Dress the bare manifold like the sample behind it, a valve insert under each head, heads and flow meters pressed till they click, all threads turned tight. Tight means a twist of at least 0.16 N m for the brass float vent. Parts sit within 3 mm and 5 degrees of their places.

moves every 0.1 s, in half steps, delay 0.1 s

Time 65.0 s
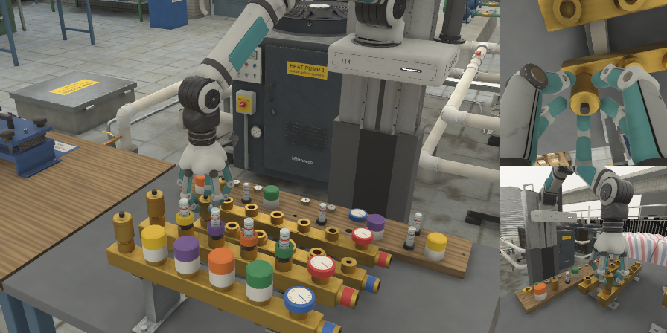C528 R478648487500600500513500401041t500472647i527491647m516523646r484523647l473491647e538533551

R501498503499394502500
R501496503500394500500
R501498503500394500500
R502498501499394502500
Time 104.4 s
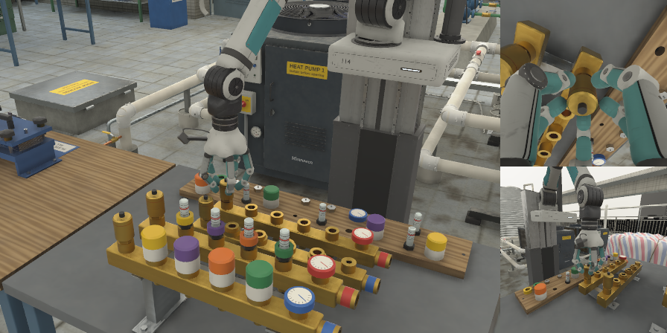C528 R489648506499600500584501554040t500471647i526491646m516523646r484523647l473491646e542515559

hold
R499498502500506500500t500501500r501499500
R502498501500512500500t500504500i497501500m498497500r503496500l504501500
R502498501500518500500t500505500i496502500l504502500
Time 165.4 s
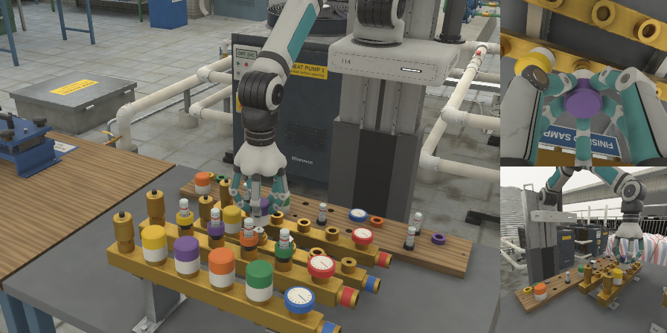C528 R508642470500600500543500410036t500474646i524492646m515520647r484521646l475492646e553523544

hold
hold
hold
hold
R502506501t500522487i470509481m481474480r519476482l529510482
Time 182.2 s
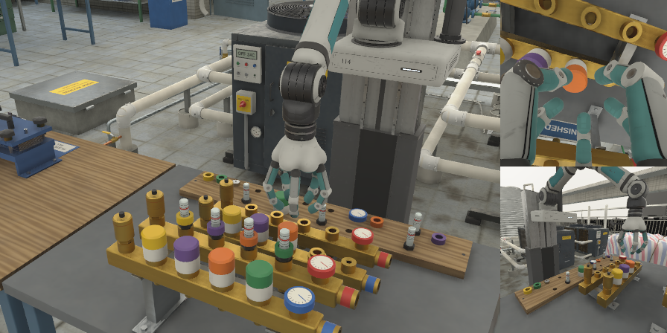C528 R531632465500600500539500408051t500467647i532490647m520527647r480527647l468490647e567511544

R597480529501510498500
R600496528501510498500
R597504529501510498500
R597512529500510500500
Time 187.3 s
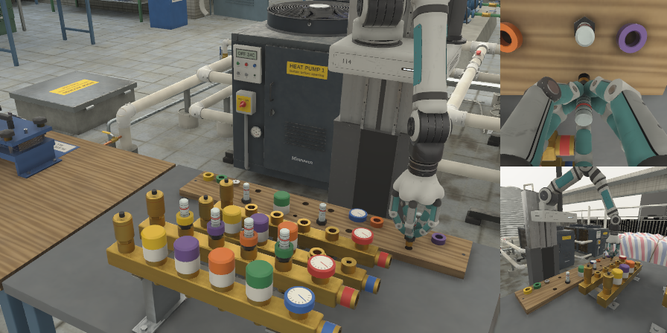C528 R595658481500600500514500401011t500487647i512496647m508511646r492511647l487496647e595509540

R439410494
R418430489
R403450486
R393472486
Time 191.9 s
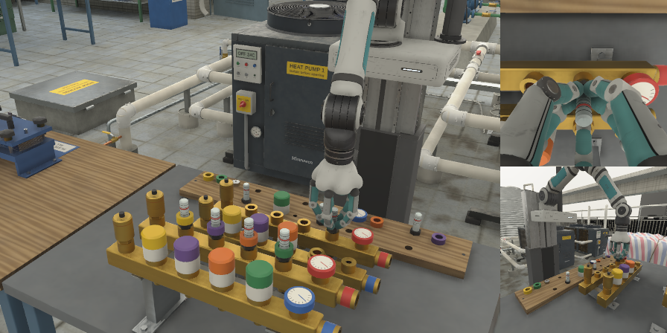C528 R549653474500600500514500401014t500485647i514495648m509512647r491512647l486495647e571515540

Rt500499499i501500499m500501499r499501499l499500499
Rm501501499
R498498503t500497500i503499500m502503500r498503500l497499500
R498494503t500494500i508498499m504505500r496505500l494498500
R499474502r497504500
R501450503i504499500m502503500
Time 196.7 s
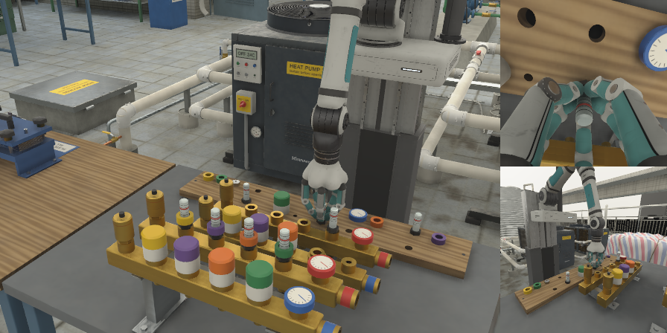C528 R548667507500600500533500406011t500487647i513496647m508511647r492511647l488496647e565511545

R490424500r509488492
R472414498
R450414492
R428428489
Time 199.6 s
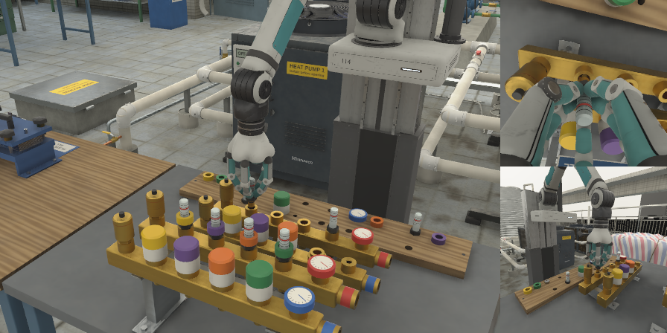C528 R504648498500600500533500406011t500487647i513496647m508511647r492511647l488496647e549513554

R499516502
R500516500
R500516500
R501520503
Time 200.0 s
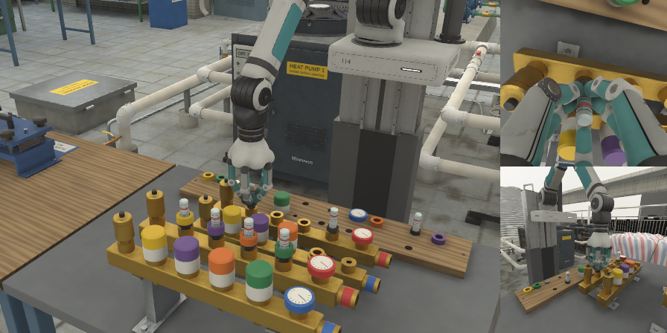C528 R504652498500600500533500406011t500487647i513496647m508511647r492511647l488496647e548515553

R501522503
R502532504
R502540504
R502540504
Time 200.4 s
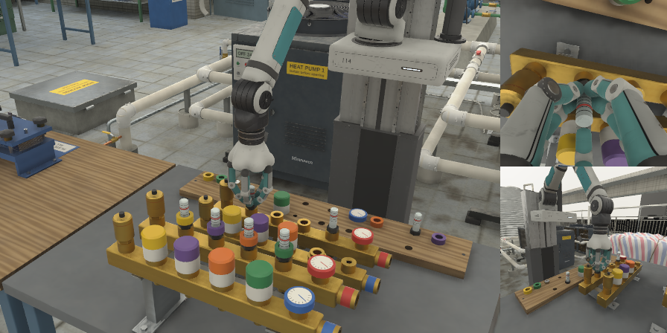C528 R504653498499600499533500406010t500487647i513496647m508511646r493510647l488496646e547516552

hold
R501530503
R501520503
R501508503
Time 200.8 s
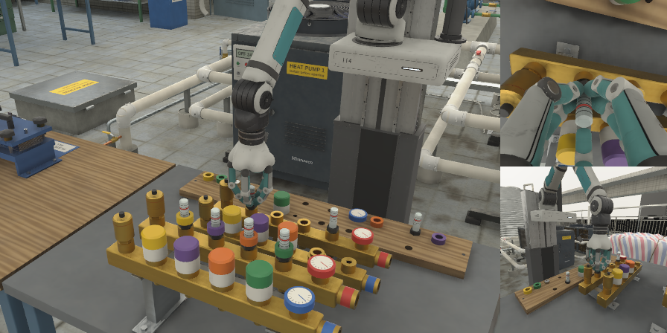C528 R504653498499600500533500406010t500487647i513496646m508510646r493510647l488496646e547516552

R501500503
R501500503
R501500503
hold
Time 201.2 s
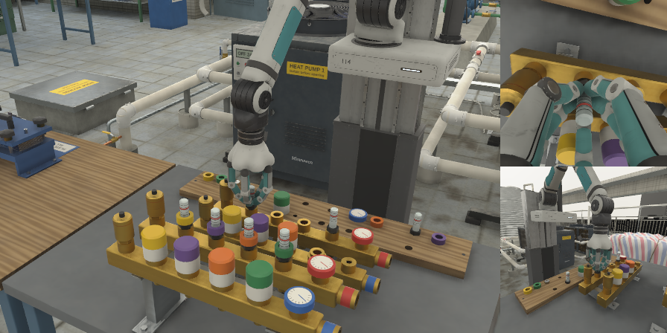C528 R504653498500600500533500406010t500487647i514496647m508511646r493510647l488496647e548516553

hold
R501498503
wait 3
Rt500506497i492503496m495493496r505492496l508503496
R499500502500498500500t500501499i499500499m499499499r501499499l501500499
Rt500499500i501500500m501500500r500501500l499500500
Rm500501500
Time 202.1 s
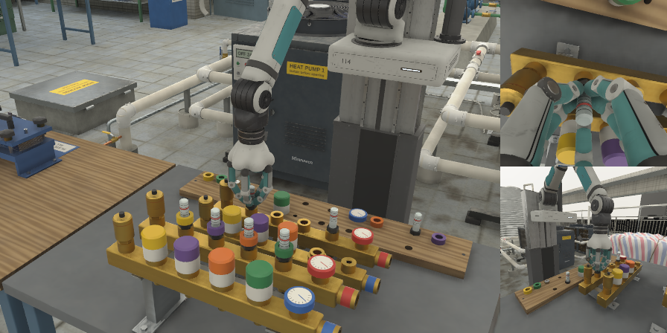C528 R504653498500600500534500406012t500486647i515496647m509512647r492511647l487495647e548516553

Rt500499500m500501500r499501500l499500500
Ri501500500m500501500
Rt500496499i504498499m502503499r497503499l496499499
R501496503t500493499i507497499m505507499r495506499l493498499
R501474503t500491500i510496499m506508500r494508500l490497500
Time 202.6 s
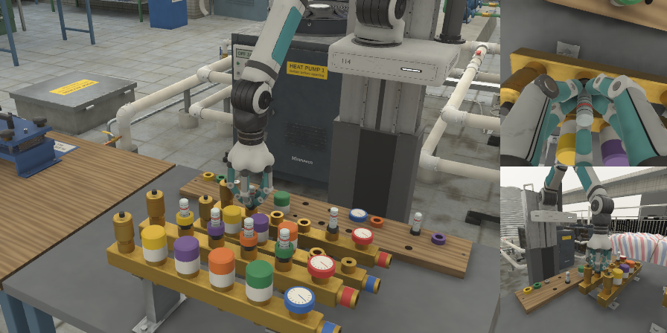C528 R504653498500600500534500406020t500481647i518494646m511515646r490514647l484495646e548516553

R501444503498502499500t500492500i508497500m505507500r494508500l491497500
R499416504498504499500i504499500
R495402514500506500500m501502500l497499500
R486404534500510500500
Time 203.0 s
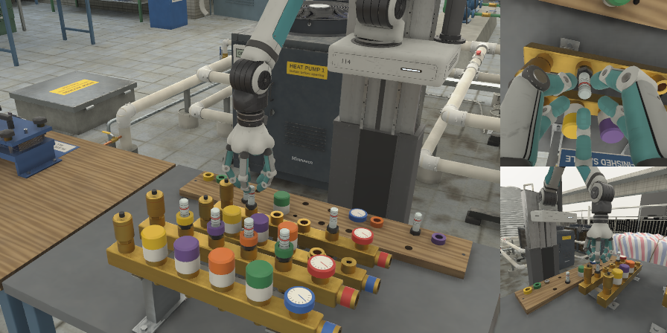C528 R503637499500600500531500405037t500474647i525492646m516521646r484521647l476492646e551506558

R474418558500512500500
R463448581500514500500
R454478595500514500500
R452506598501514498500
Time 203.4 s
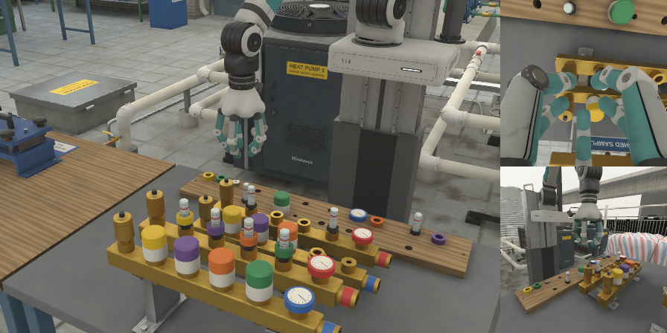C528 R496625515500600499522499402037t500473647i525492646m516521646r484522647l475492646e552496570

R453522599503514499500
R456534598502514501500
R457540594500514500500
R458546592500514500500
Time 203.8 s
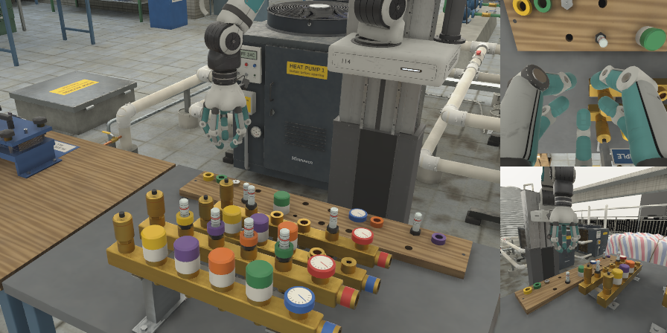C528 R486632535500600499511499401037t500473647i525492646m515521646r484522647l475492646e545497577

R457550590502514501500
R458556588502512501500
R461558585502512501500
R465558578500514500500
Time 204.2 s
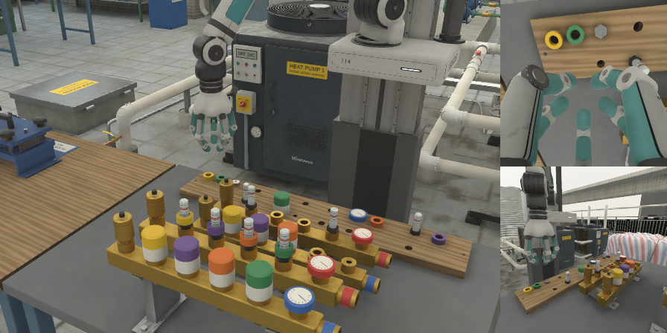C528 R476644554501600500502500400037t500473647i525492646m515521646r484522647l475492646e535503583

R468558570499514502500
R477550554501512503500
R486538534502508501500
R495520514
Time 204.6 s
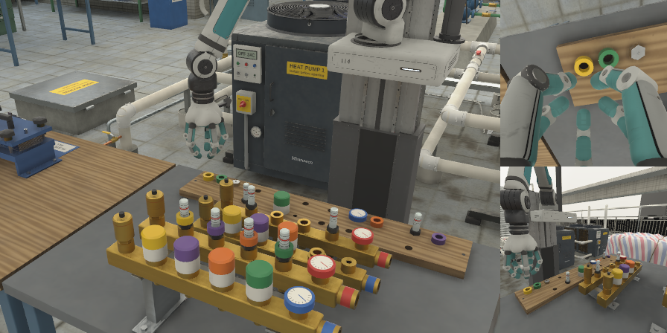C528 R471655566500600500493500400037t500473647i525492646m515521646r484522647l475492646e527510587

hold
R503498502
hold
hold
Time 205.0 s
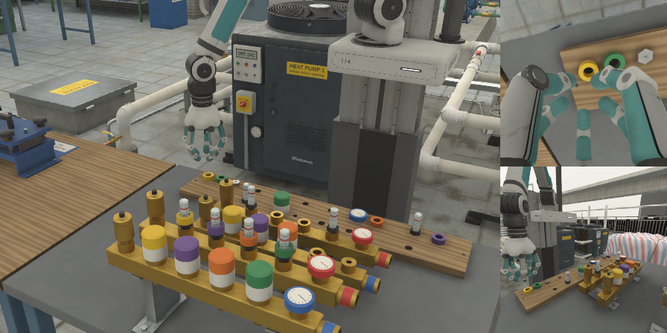C528 R471656566500600500493500400037t500473647i525492646m515521646r484522647l475492646e527511587

hold
R502504501t500496500i504499500m502503500r498503500l496499500
R502510501t500493500i507498500m504506500r496506500l493498500
R502514501t500490500i510497500m506508500r494508500l490497500
R502514501
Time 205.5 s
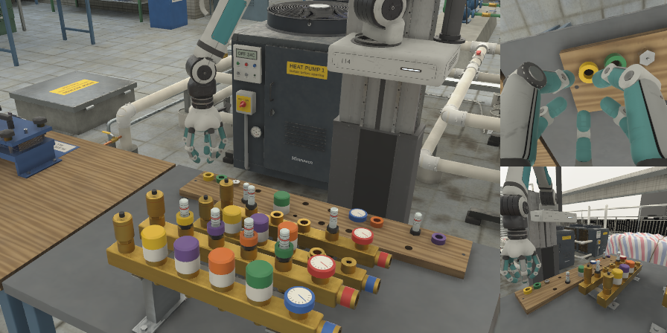C528 R471658566500600500493500400049t500467647i531490646m519526646r481526647l470490646e526512587

R503514499
R503516499
R502524501
R502534501
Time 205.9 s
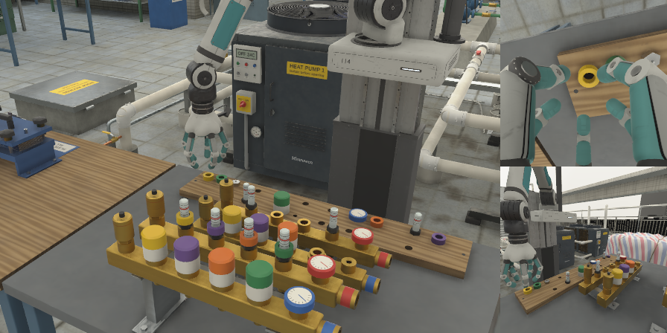C528 R471663566500600500493500400058t500463647i535489646m522530646r478530647l465489646e524515586

R502540501
R502540501
R503530502
R502520501
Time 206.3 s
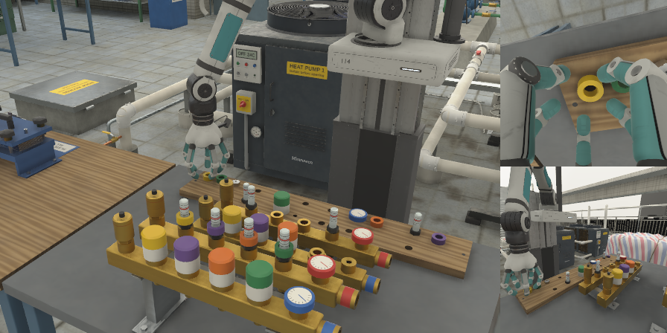C528 R471671566500600500493500400058t500463647i535489646m522530646r478530647l465488646e521521585

R502508501
hold
hold
hold
hold
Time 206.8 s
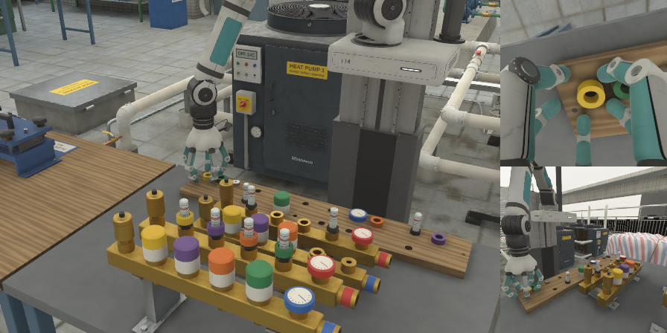C528 R471673566500600500493500400058t500463647i535489646m522530646r478530647l465488646e520522585

R503498499t500502500i499500500m499499500r501499500l501500500
R507498497t500505500i496501500m497496500r503496500l504501500
R508498498t500509500i492502500m495493500r505493500l507502500
R508498498t500505500i491503500m497496500r503496500l509503500
R507498497t500505500i496501500m497496500r503496500l504502500
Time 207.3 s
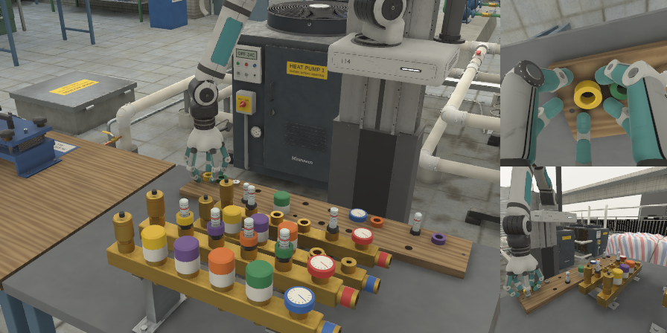C528 R472673566500600500493500400045t500470647i529490646m518525646r482525647l470490646e521522585

R507498497t500503500i496501500m498497500r503496500l504502500
R506500499t500503499i497501499m498497499r503496499l502501499
R503502499t500506498i492503497m495494497r505493497l507502497
R502502501t500501500i499500500m499499500r501499500l501500500
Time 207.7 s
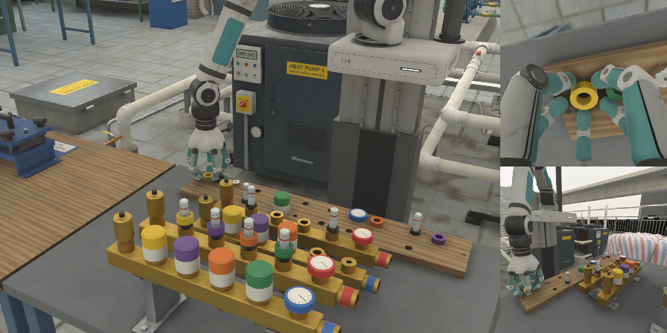C528 R472673565500600500493500400036t500474646i525492646m515521646r485521646l475492645e521522584

Rt500502499i498501499m498498499r502498499l502501499
Rt500498501i503499502m502502502r498502502l497499502
Rm501501501l499499501
Rt500499501i501500501r500500501
Rt500504500i497501500m498497500r502497500l503501500
Rt500504500i496501500r503496500l504501500
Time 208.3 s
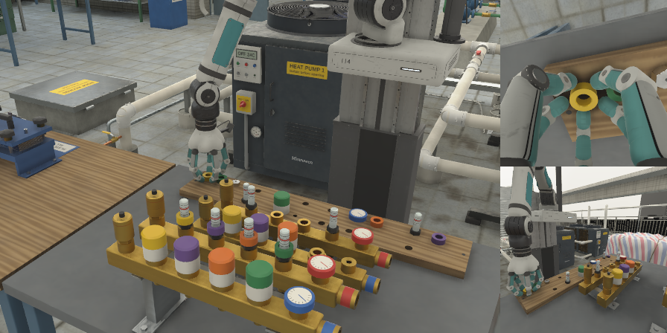C528 R472673565500600500493500400034t500475646i524492646m515521646r485520647l475492646e521522584

Rt500504500i496501500m498496500r503496500
Rt500504500i496501500m498496500r503496500l504501500
Rt500499500i500501500m499498500r500500499l504502500
Rt500501499i499501499m499499499r501499499l500501500
Rt500504498i494502497m496496497r504495497l504502498
R502496501t500507497i491503496m495493496r506492496l506502496
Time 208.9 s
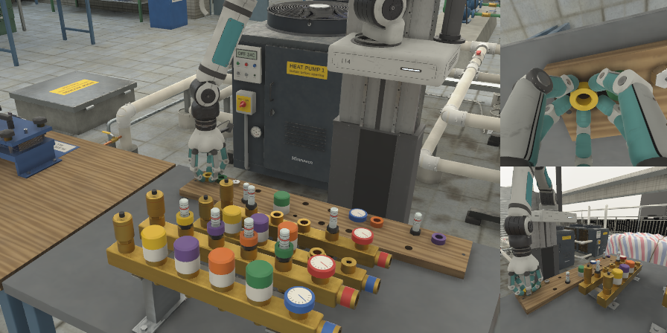C528 R472673565500600500493500400029t500477646i522493647m513518647r487518647l479493647e521522584

R503480499500498500500l507502496
R505460493500494500500
R514442476500490500500t500505498
R524432456500488500500
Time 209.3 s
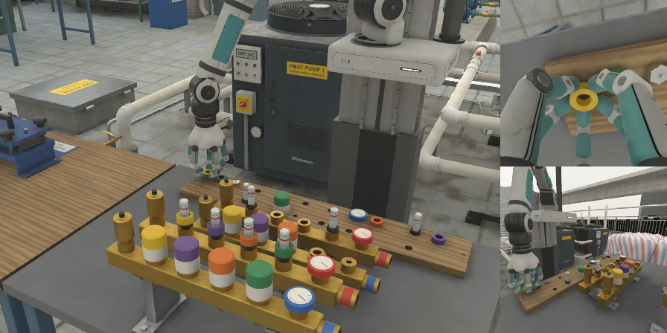C528 R473668564500600500495500400027t500479646i521493646m513518646r488517646l479493646e524517584

R533432435500486500500
R538436424500486500500
R540444418500486500500
R539450415500486500500
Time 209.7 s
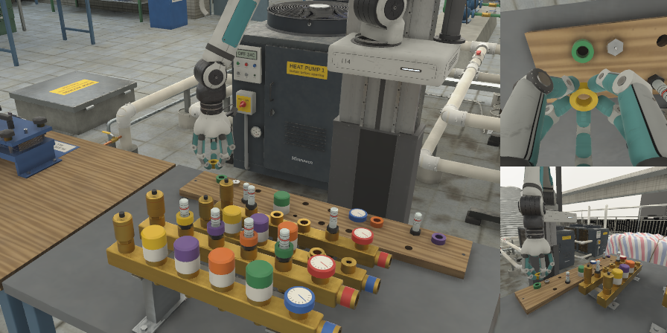C528 R480654550500600500506500400027t500478646i521493646m513518646r488517646l479493646e534507577

R543456413498486499500
R542458412498486499500
R543462410498486499500
R543466410500486500500
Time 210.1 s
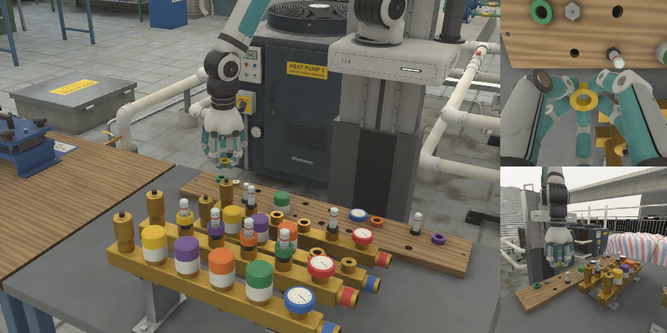C528 R488645530500600500516500401027t500478646i521493646m513518646r488517646l479493646e542504570

R544470409500486500500
R544472409498486499500
R542478415498488499500
R538484421498488499500
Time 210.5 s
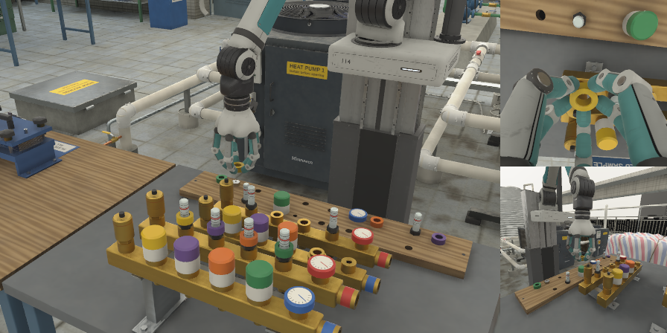C528 R498638510500600500526500404027t500478646i521493646m513518646r488517646l479493646e549504562

R529494437500488500500
R521502459500492500500
R511504481498496499500
Ri493503497m496493497l506501498
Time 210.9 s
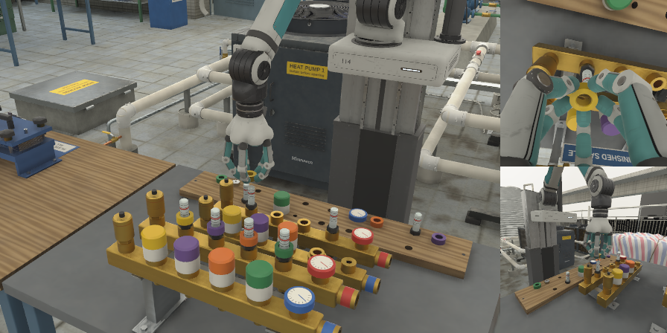C528 R504638498500600501533501406027t500478646i521493646m513518646r488517646l479493646e551507557

hold
hold
hold
hold
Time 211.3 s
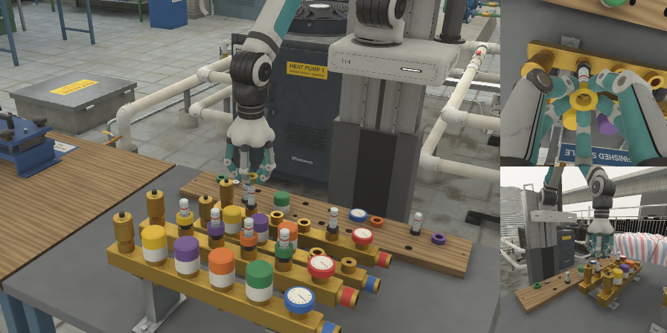C528 R504638498500600500533500406027t500478646i521493646m513517646r488517646l479493646e551507557

R501508503t500507497i490504496m495492496r506492496l509502496
R501518503t500508496i490504495m495491495r506491495l509502495
R499520502
R499518502
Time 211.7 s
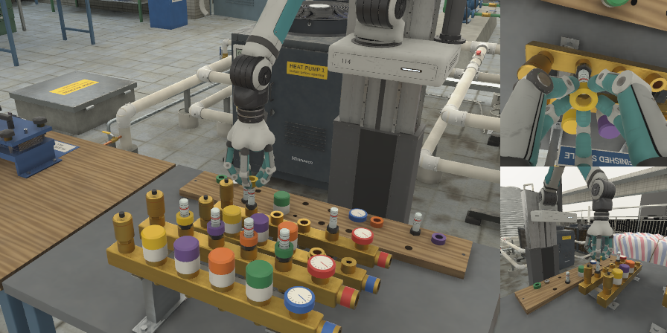C528 R504641498500600500533500406026t500479646i520493646m513517646r488517646l480493646e550509556

R501528503
R501538503
R501550503
R499544502
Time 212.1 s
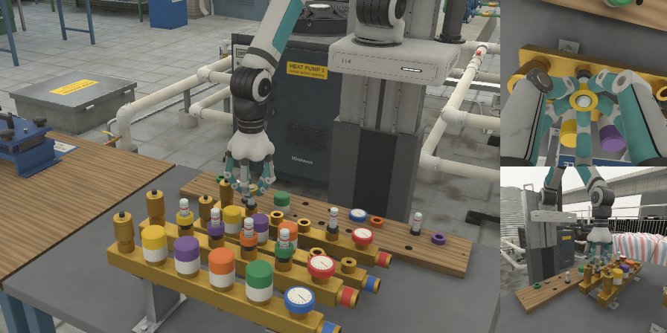C528 R504649498500600500533500406026t500479646i520493646m513517646r488517646l480492645e548513554

R501528503499500502500t500507497l508504496
R501514503
R501504503
Rl507505497
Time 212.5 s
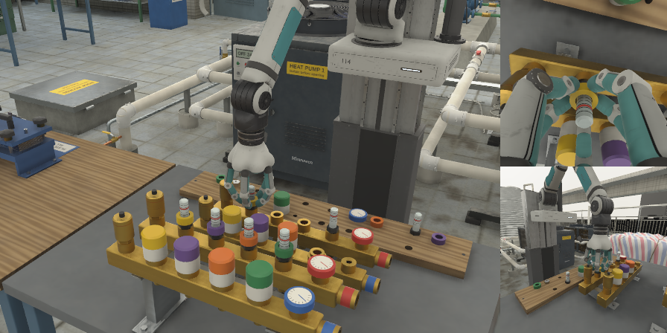C528 R504653498500600500533500406026t500479646i521493646m513517646r488517646l480492645e548516553

hold
hold
R501502503t500504499i495502498m497495498r503495498l504502498
Rt500499500i499500500m500499500r500499500l500500499
Ri501500500m500501500r500501500l499500500
